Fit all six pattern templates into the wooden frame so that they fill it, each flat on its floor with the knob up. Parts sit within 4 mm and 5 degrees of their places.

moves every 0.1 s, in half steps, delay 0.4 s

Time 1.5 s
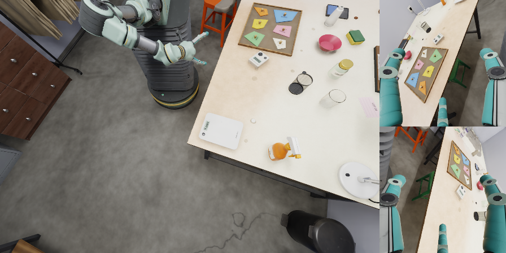C569 R498664415558551563581471450142t500418647i571541647m429541647e410588377 L526642547540551424409512461142t500582647i571459647m429459647e487667632

B481439495
B480437495
B480434495
B480432495
B479431495
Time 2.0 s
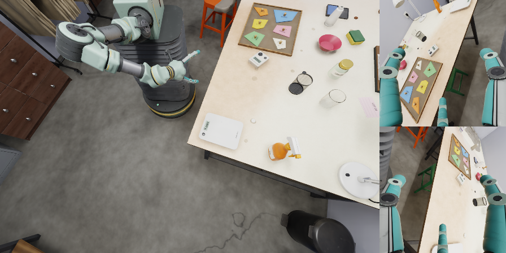C569 R485664385559551563581471448142t500418647i571541647m429541647e397588348 L516642517538551423408512462142t500582647i571459647m429459647e478667602

B478430495
B478428494
B477426494
B477426494
B477425494
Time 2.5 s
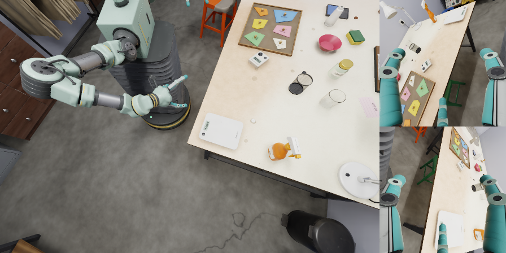C569 R468664346560551561580471447142t500418647i571541647m429541647e381588314 L502642477537551422407512464142t500582647i571459647m429459647e466667567

B477424494
B476424494
B476424494
B477424494
B477424495
